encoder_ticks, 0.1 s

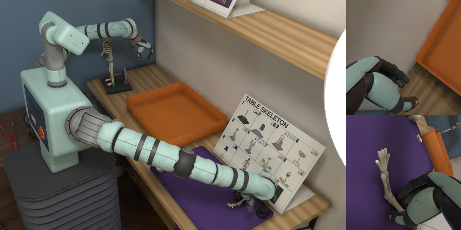R joints 57 63 -76 25 -64 100 11, 492 -521 18, 26 2 -97, -7 100 0, 25, tips 13 20 105, 18 58 105, 3 58 105. L joints 73 73 -51 100 96 -92 58, 555 302 262, -1 18 -98, -98 17 4, 27, tips 13 -20 104, 17 -59 105, 4 -59 105. Torso joints 294. Base. Camera -274 -1128 1059, 47 67 -57, 82 -57 2
2695,2761,1184,2330,1323,3183,2168,25,13,20,105,18,58,105,3,58,105,2880,2879,1470,3188,3140,1003,2708,27,13,-20,104,17,-59,105,4,-59,105,294,0,0,2048

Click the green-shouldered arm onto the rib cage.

2695,2758,1183,2325,1322,3183,2166,15,13,26,105,18,53,105,3,54,105,2880,2878,1470,3187,3140,1002,2708,27,13,-20,104,17,-60,105,4,-59,105,294,0,0,2048
